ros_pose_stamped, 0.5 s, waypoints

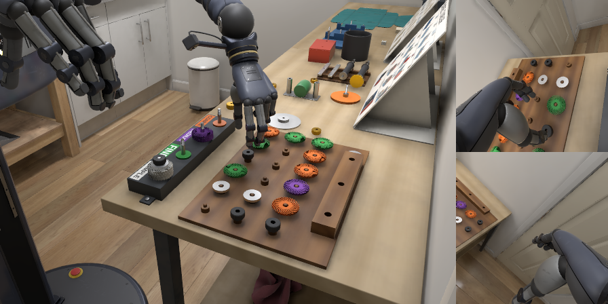R 440 -278 331, 0 0 -100, 100 0 0, 96, tips 15 -12 123, 21 106 124, 4 106 125, -13 107 122, -28 104 102. L 543 107 96, -1 0 -100, -59 81 1, 64, tips 15 -7 125, 24 -87 126, 6 -86 125, -10 -41 65, -22 -39 59. Base. Camera 703 -587 472, -24 83 -51, 96 27 -1
right_pose: {position: {x: 0.4398, y: -0.2776, z: 0.3315}, orientation: {x: 0.707, y: 0.707, z: 0.000, w: 0.000}}
right_gripper: {position: 0.0960}
right_thumb: {thumb_x: 0.0149, thumb_y: -0.0120, thumb_z: 0.1231}
right_index: {index_x: 0.0211, index_y: 0.1056, index_z: 0.1242}
right_middle: {middle_x: 0.0039, middle_y: 0.1063, middle_z: 0.1253}
right_ring: {ring_x: -0.0125, ring_y: 0.1067, ring_z: 0.1216}
right_little: {little_x: -0.0281, little_y: 0.1044, little_z: 0.1022}
left_pose: {position: {x: 0.5431, y: 0.1066, z: 0.0955}, orientation: {x: 0.309, y: -0.951, z: -0.002, w: 0.005}}
left_gripper: {position: 0.0640}
left_thumb: {thumb_x: 0.0153, thumb_y: -0.0072, thumb_z: 0.1247}
left_index: {index_x: 0.0239, index_y: -0.0865, index_z: 0.1256}
left_middle: {middle_x: 0.0064, middle_y: -0.0858, middle_z: 0.1253}
left_ring: {ring_x: -0.0098, ring_y: -0.0407, ring_z: 0.0654}
left_little: {little_x: -0.0216, little_y: -0.0390, little_z: 0.0591}
base: {forward: 0.0000, left: 0.0000, turn_left: 0.000}

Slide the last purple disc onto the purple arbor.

right_pose: {position: {x: 0.4397, y: -0.2776, z: 0.3313}, orientation: {x: 0.707, y: 0.707, z: 0.000, w: 0.000}}
left_pose: {position: {x: 0.6414, y: 0.0559, z: 0.0726}, orientation: {x: 0.361, y: -0.933, z: 0.000, w: -0.001}}
left_gripper: {position: 0.0638}
left_thumb: {thumb_x: 0.0157, thumb_y: -0.0071, thumb_z: 0.1247}
left_index: {index_x: 0.0239, index_y: -0.0867, index_z: 0.1256}
left_middle: {middle_x: 0.0063, middle_y: -0.0860, middle_z: 0.1253}
left_ring: {ring_x: -0.0098, ring_y: -0.0397, ring_z: 0.0656}
left_little: {little_x: -0.0214, little_y: -0.0388, little_z: 0.0589}
